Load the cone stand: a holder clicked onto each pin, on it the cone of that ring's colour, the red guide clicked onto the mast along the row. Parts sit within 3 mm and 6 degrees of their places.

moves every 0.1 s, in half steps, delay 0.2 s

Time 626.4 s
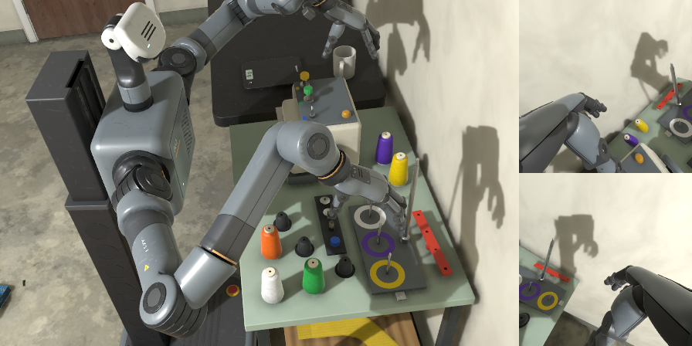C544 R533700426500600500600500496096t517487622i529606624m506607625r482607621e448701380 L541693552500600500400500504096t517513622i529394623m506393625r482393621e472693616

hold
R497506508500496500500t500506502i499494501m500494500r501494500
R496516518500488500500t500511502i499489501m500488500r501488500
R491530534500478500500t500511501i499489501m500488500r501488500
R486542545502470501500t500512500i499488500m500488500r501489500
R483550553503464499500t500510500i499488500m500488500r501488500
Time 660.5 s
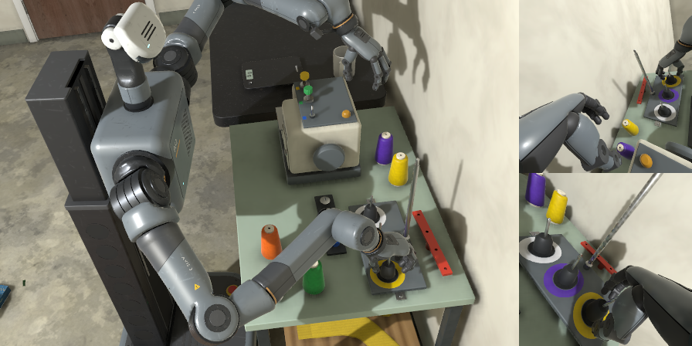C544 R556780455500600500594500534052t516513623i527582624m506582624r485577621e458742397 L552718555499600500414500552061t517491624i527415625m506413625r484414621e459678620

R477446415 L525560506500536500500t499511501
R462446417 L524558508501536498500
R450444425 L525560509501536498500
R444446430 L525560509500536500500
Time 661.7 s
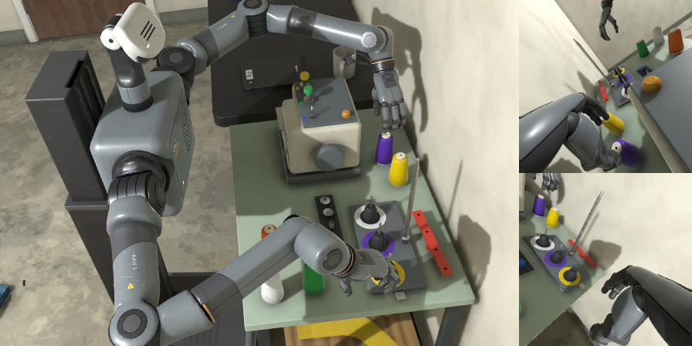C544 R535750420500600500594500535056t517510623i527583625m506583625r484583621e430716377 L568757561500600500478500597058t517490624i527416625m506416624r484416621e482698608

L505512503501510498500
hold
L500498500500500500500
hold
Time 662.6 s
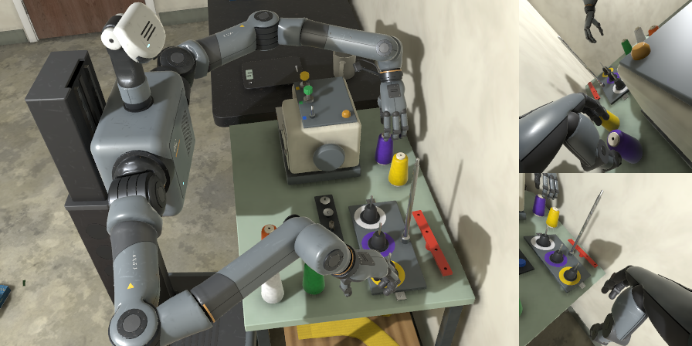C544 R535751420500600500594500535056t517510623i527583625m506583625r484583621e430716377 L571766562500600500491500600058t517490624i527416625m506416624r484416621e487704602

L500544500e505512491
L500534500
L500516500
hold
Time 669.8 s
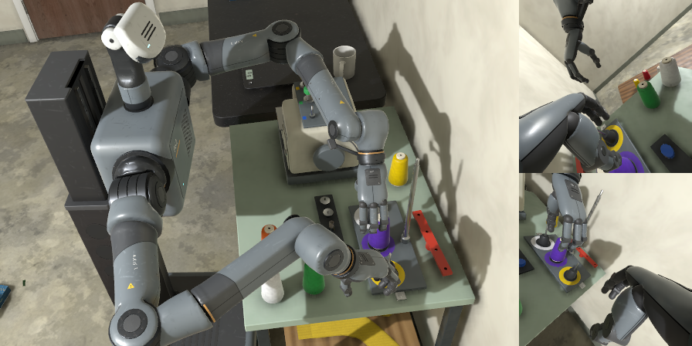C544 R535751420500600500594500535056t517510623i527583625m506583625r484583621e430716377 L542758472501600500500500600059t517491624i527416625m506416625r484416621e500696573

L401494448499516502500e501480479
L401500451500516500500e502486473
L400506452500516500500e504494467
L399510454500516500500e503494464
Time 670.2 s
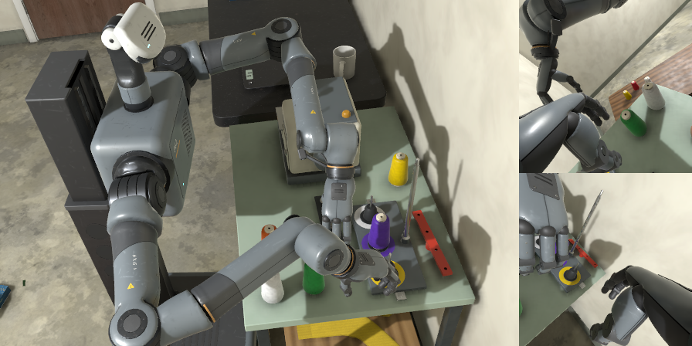C544 R535751420500600500594500535056t517510623i527583625m506583625r484583621e430716377 L520756461500600500512500599059t517491624i527416625m506416625r484416621e501692569

L401514455499516502500e503496462
L404522457499514502500e502500459
L410528463500514500500e501504456
L430524473500510500500e500506465
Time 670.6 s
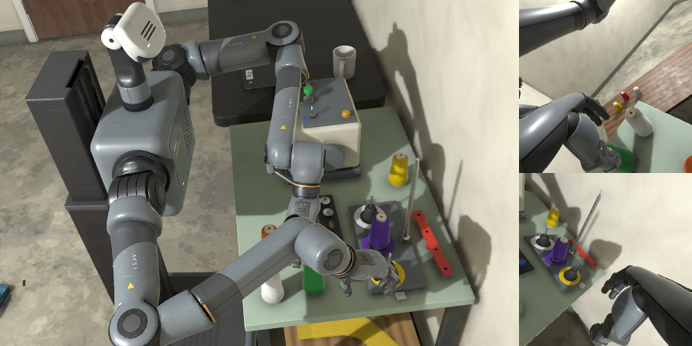C544 R535751420500600500594500535056t517510623i527583625m506583625r484583621e430716377 L499759451500600500523500597059t517491624i527416625m506416625r484416621e501690561

L454518483500506500500e500504474
L478510494497504501500
L494504499
hold
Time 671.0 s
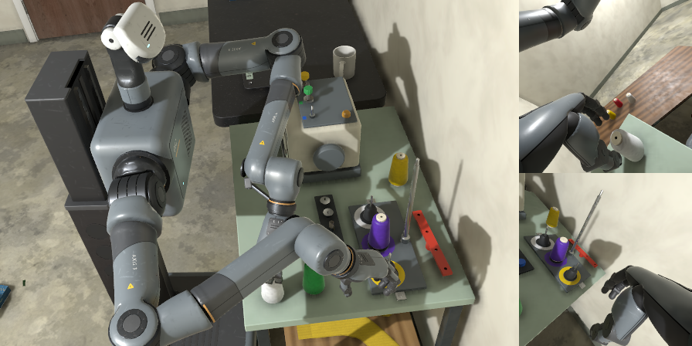C544 R535751420500600500594500535056t517510623i527583625m506583625r484583621e430716377 L485764445500600500530500595059t517491624i527416625m506416625r484416621e501691553

hold
L498514499
L497532498
L496544500
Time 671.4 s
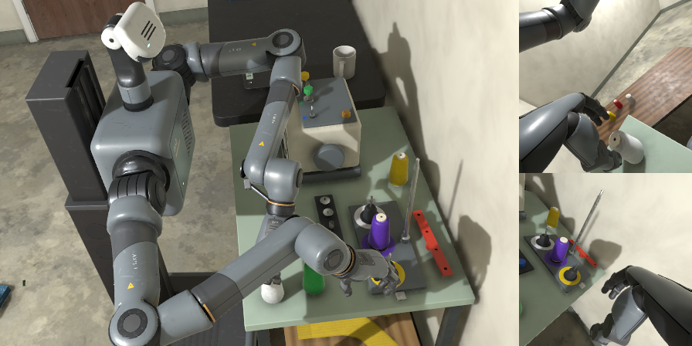C544 R535751420500600500594500535056t517510623i527583625m506583625r484583621e430716377 L486764445500600500530500595059t517491624i527416625m506416625r484416621e502692554

L497548501
L500542500
L500532500e500510493
L500518500
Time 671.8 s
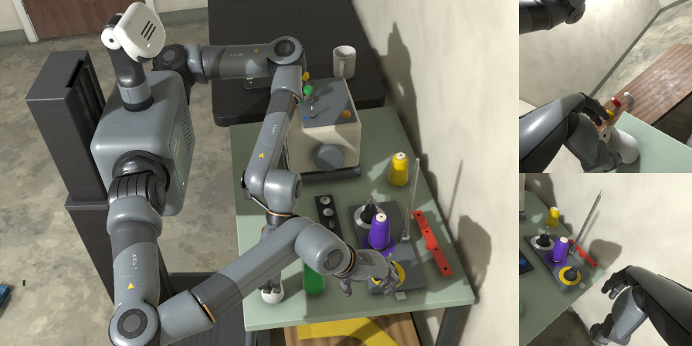C544 R535751420500600500594500535056t517510623i527583625m506583625r484583621e430716377 L485773445500600500530500595059t517491624i527416625m506416625r484416621e502696552

hold
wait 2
Lt500494500i500505500m500506500r500505500
Lt500489500i499510500m500511500r501511500
Lt500488500i499511500m500512500r501512500
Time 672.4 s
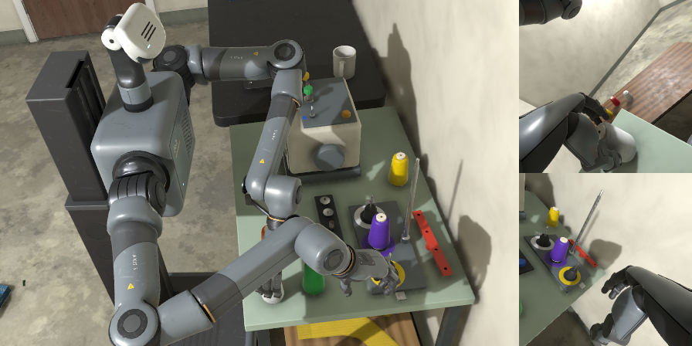C544 R535751420500600500594500535056t517510623i527583625m506583625r484583621e430717377 L485777445500600500530500595059t517491624i527416625m506416625r484416621e502698551

Lt500489500i499511500m500507500r501511500
Lt499500500i499506500r501506500
Lt500493499i500505499m500504499r500505500
Lt502474493i499514496m500509497
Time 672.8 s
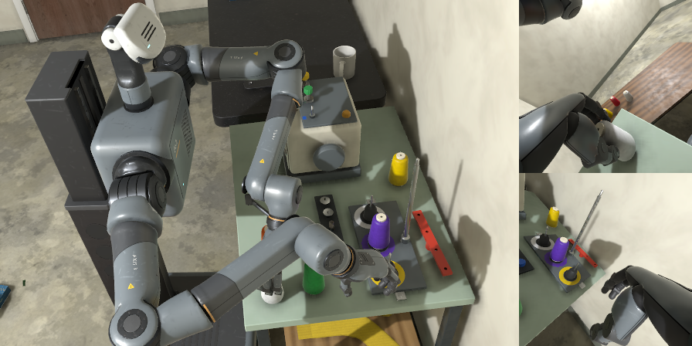C544 R535751420500600500594500535056t517510623i527583625m506583625r484583621e430717377 L485776445500600500530500595039t517482624i526426625m506426625r485428621e502698551

Lt505457483i498522492m500513495
L499490502t506453480i498525491m500515494
L501472503500498500500t507454480i498528490m500518494r500501500
L511456516500492500500t507457481m500520493r500502500
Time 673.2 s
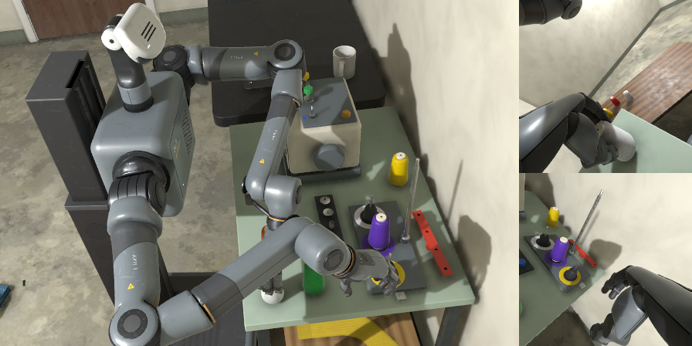C544 R535751420500600500594500535056t517510623i527583625m506583625r484583621e430717377 L485777445500600500530500595036t516480623i526428625m506427625r486433621e502698551

L527448540500484500500t507459483i498527491m500519494
L542446561500476500500t507465487i498523493m500516495
L554450573502474501500t506471491i498520495m500514496
L561454576502474501500t506475493i499517496m500513497e483462584
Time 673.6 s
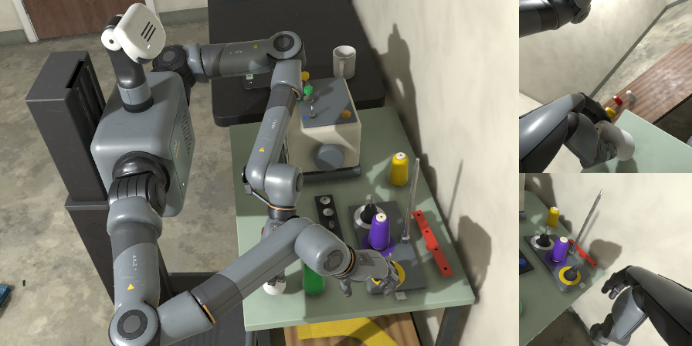C544 R535751420500600500594500535056t517510623i527583625m506583625r484583621e430717377 L488769449500600500524500597035t515478623i526428625m506426625r486435621e502693557

L568456573500472500500t505478494i499516496e479466576
L572460570500472500500t504480495i499514497m500512497e475472574
L574464570500474500500t503482496i499513497m500510497e474480564
L580468568503474499500t502478495i499514497m500510497e474482557
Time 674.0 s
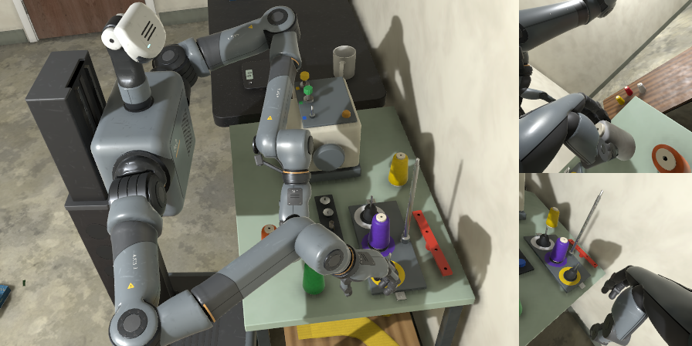C544 R535751420500600500594500535056t517510623i527583625m506583625r484583621e430716377 L500758465500600499504501600036t517479623i526427625m506426625r486435621e498685575

L584472566503476499500t502473493i499517496m500511497e476488551
L585476564500476500500t503468490i498519495m500512496e477490540
L586482563500476500500t504466490i498519495m500513496
L590486560500476500500
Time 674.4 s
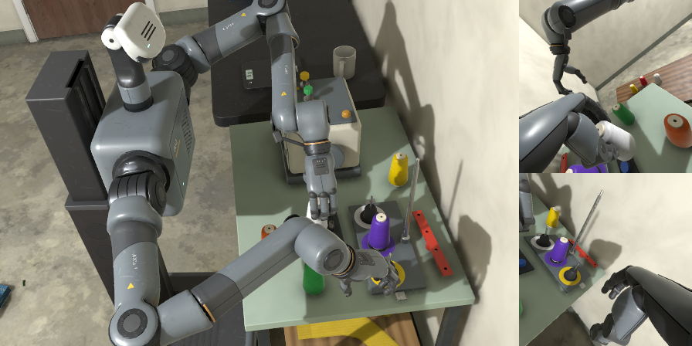C544 R535751420500600500594500535056t517510623i527583625m506583625r484583621e430716377 L517751479500600500485500599036t517481623i526428625m506427625r486435621e493682588

L591492559502476501500t504467490
L588496555503476499500t504469490
L587504554501478498500t504471491i499517495m500512496
L574508544500482500500t504472492i499516496e502506501
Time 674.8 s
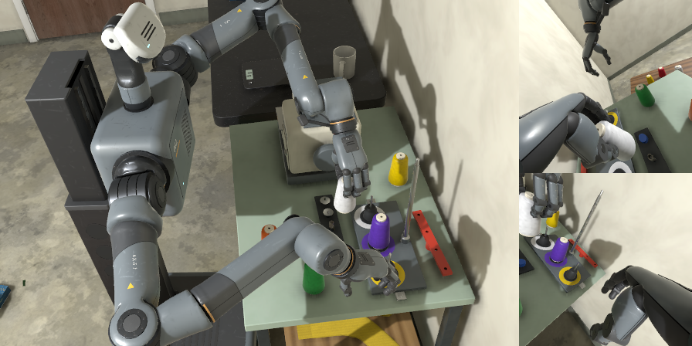C544 R535751420500600500594500535056t517510623i527583625m506583625r484583621e430716377 L536748493499600500467500595036t517480624i526428625m506427625r486435621e490682594

L554508531500488500500t503473493e502502497
L532504517501492498500t503474493m500511497
L512502507
Li499515496
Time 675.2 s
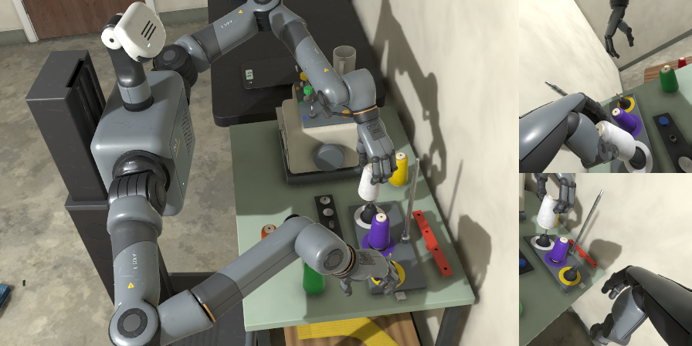C544 R535751420500600500594500535056t517510623i527583625m506583625r484583621e430716377 L552750502499600500455500589036t517480624i526428625m506427625r486435621e490684594

L500500500t503475493
hold
hold
L498518499t503473493i499516496
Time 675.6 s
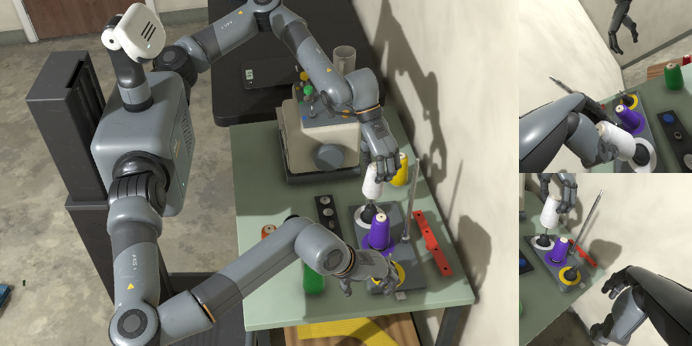C544 R535751420500600500594500535056t517510623i527583625m506583625r484583621e430717377 L554750503500600500454500589036t517480624i526428625m506427625r486435621e490684594

L497540501t503472492m500512496
L497556501i499517496
L498560499
L498560499
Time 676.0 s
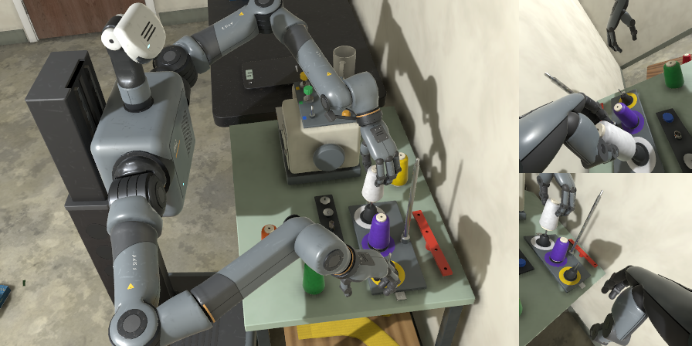C544 R535751420500600500594500535056t517510623i527583625m506583625r484583621e430717377 L553756503500600500454500589036t517480623i526428625m506427625r486435621e491687594

L500552500e505516496
L500544500
L500536500
L500530500t504473493i499516496
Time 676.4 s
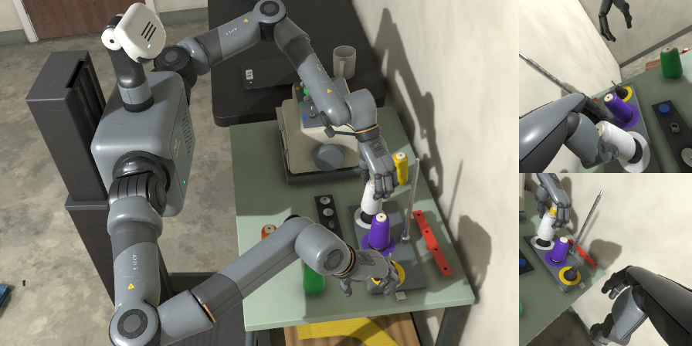C544 R535751420500600500594500535056t517510623i527583625m506583625r484583621e430717377 L553767503500600500454500589036t517480623i526428625m506427625r486435621e492691593

L499524502
L500512500
L500510500
hold
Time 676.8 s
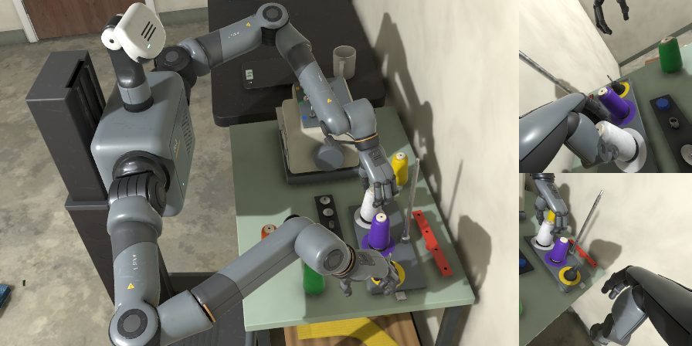C544 R535750420500600500594500535056t517510623i527583625m506583625r484583621e430716377 L553773503500600500454500589036t517480624i526429625m506428625r486435621e493694592

hold
L500504500t502478495i499512497m500508498
L500500500t501493499i500504499m500503499
L502500501t500501500i500499500m500499500r500499500
Lt500501500i500499500m500499500r500498500
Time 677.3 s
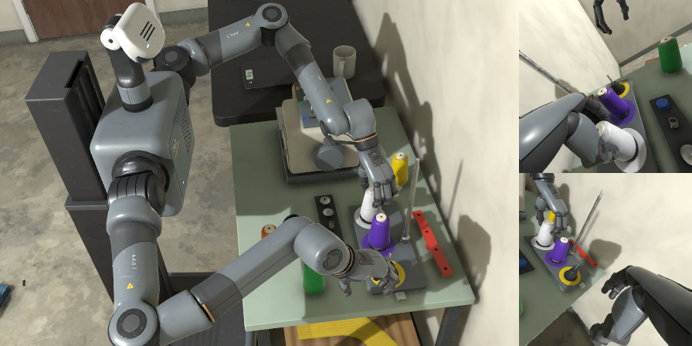C544 R535750420500600500594500535056t517510623i527583625m506583625r484583621e430717377 L553773503500600500454500589036t518481624i526429625m506428625r486435621e493694592

Lt500501500i500498500m500498500r500497500
L500496500t500501500i500498500m500498500r500497500
L500476500t500505500i501494500m500494500r499493500
L502454501t500509500i501490500m500490500r499487500
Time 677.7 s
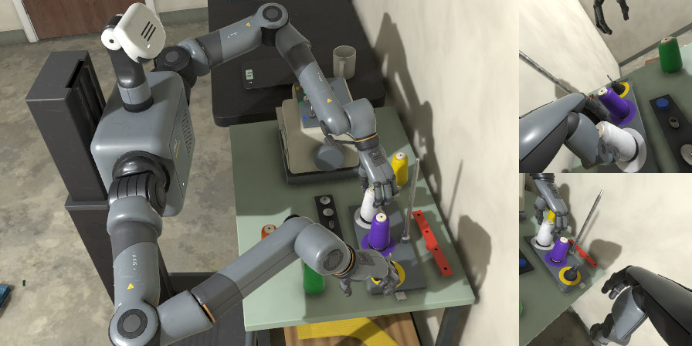C544 R535751420500600500594500535056t517510623i527583625m506583625r484583621e430717377 L553772503500600500454500589041t517483624i526427625m506426625r486433621e493694592

L509438512500502500500t500507500i501491500r499487500
L521436527500504500500r499489500e487472513
L543454552500506500500
L561476576500508500500t499500500
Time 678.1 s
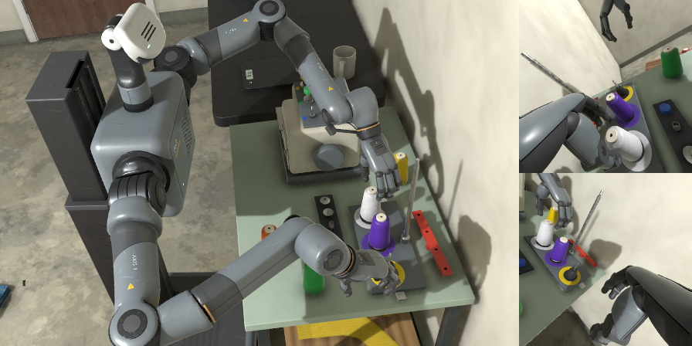C544 R535751420500600500594500535056t517510623i527583625m506583625r484583621e430716377 L555763505500600500455500589058t517491624i527417625m506416625r484420621e492691594

L567498589499508502500
L565508592500510500500
L560518589500510500500t500499500
L554522580500508500500e509526489
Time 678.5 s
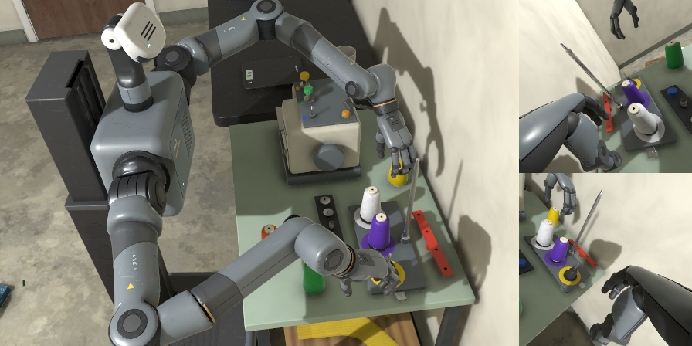C544 R535751420500600500594500535056t517510623i527583625m506583625r484583621e430716377 L567758521500600500460500591059t517491624i527416625m506416625r484416621e490692596

L541522563500506500500
L529516544501506498500
L515510521
hold
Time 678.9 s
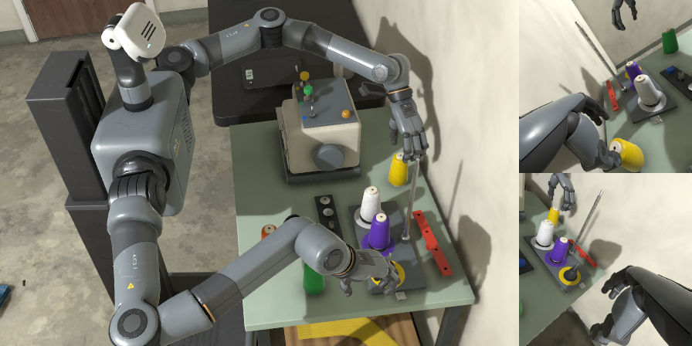C544 R535751420500600500594500535056t517510623i527583625m506583625r484583621e430716377 L577763537499600499465501594058t517491624i527416625m506416625r484416621e492698595

hold
hold
hold
L499516502
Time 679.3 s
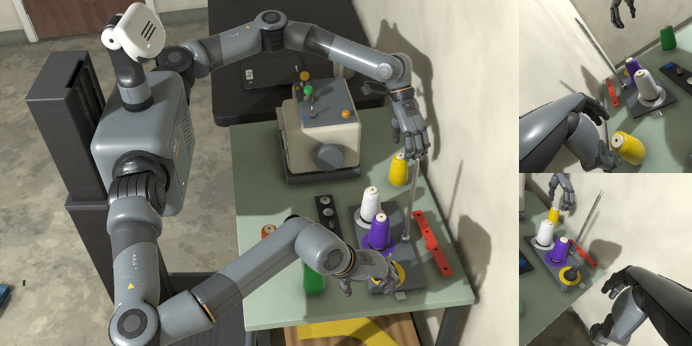C544 R535751420500600500594500535056t517510623i527583625m506583625r484583621e430716377 L579763538500600500466500594058t517491624i527416625m506416625r484416621e493700594

L496532502
L496546502
L497550501
L499546502
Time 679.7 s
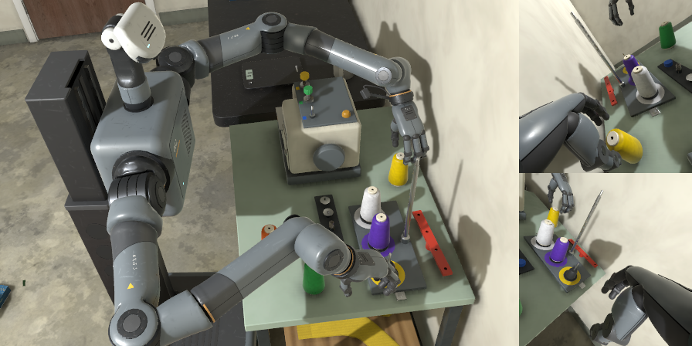C544 R535751420500600500594500535056t517510623i527583625m506583625r484583621e430716377 L578768539500600500466500594058t517491624i527416625m506416625r484416621e493701594

L500534500
L500518500
hold
L500500500
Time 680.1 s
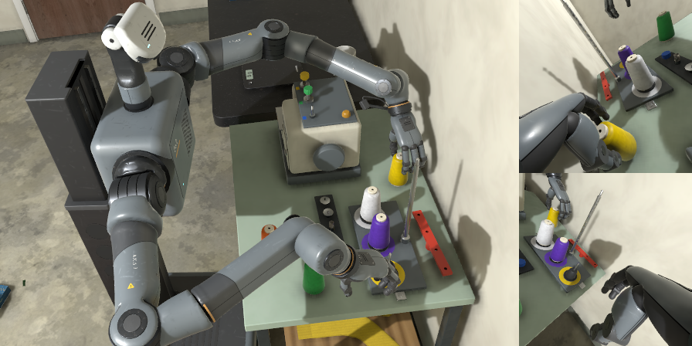C544 R535751420500600500594500535056t517510623i527583625m506583625r484583621e430716377 L578777539500600500466500594058t517491624i527416625m506416625r484416621e493706593

hold
Lt500498500i500502500m500503500r500503500
Lt500492500i499508500m500509500r501508500
Lt500489500i499512500m500512500r501512500
Lt500489500i499512500m500513500r501512500
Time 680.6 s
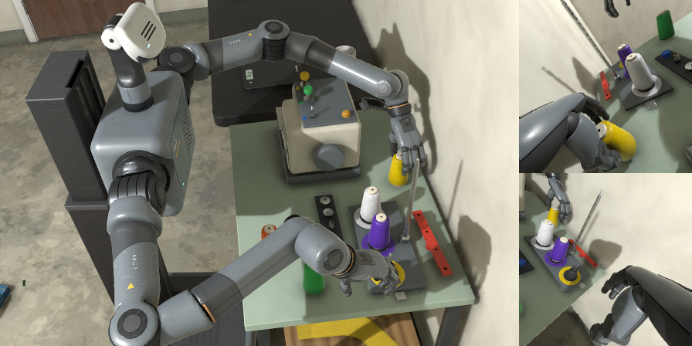C544 R535751420500600500594500535056t517510623i527583625m506583625r484583621e430716377 L578777539500600500466500594057t517490624i527417625m506417625r484417621e493707593

Lt500490500i499506500m500506500r501506499
Lt501494499i500504499m500502499r500505499
Lt502475493i499513496m500506497
Lt505459484i498523492m500512495
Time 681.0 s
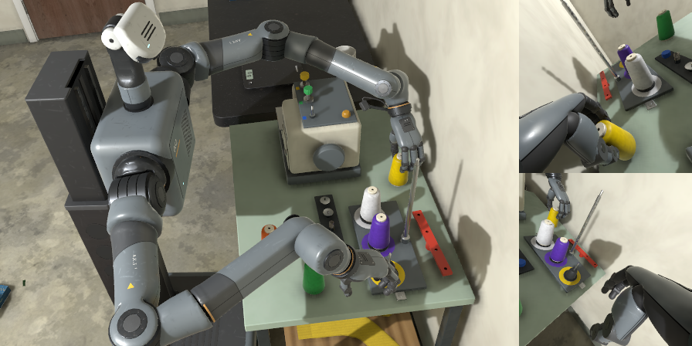C544 R535751420500600500594500535056t517510623i527583625m506583625r484583621e430716377 L578777539500600500466500594039t516483624i526427625m506427626r485429621e493707593

L500496500t506454481i498527491m500515495
L500478500t506455481i498529490m500518494r500501500
L498456499i498530490m500519494r500503500e499474506
L491432492t507458482i498529491m500518494e494460513
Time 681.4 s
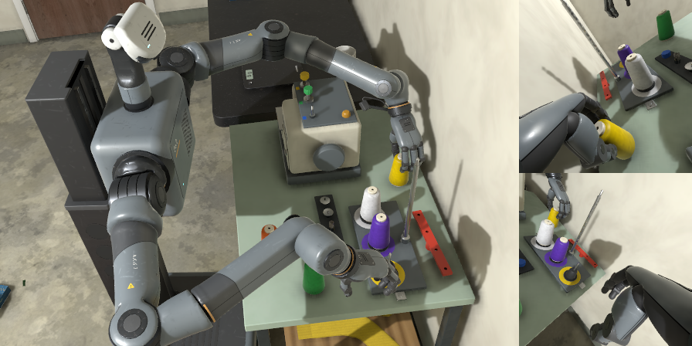C544 R535751420500600500594500535056t517510623i527583625m506583625r484583621e430716377 L578776539500600500466500594036t515479623i526427624m506426625r485432621e493707593

L481416481500498500500t508462486i498525493m500517495e491454518
L470410465t508467489i498522494m500515496e486450519
L460414451500498500500t507472492i498519495m500513497e485450517
L451424439t506475493i499517496m500512497e485452512
